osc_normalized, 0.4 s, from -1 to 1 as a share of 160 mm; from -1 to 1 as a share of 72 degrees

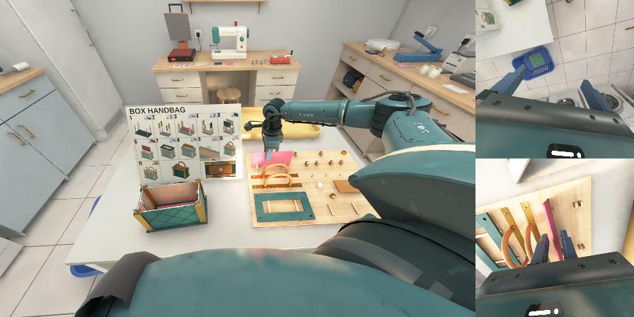R 478 -389 82, 0 -1 -100, 89 -45 1, 24. L 475 377 426, 0 0 -100, -61 79 0, 110. Base. Head -29 46. Camera 100 -39 580, 61 -34 -72, -49 -87 0

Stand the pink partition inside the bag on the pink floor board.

[-0.002, -0.001, 0.004, 0.000, 0.000, 0.000, 1.00, 0.000, 0.000, 0.000, 0.000, 0.000, 0.000, -1.00, 0.000, 0.000, 0.000, 0.000, 0.000]
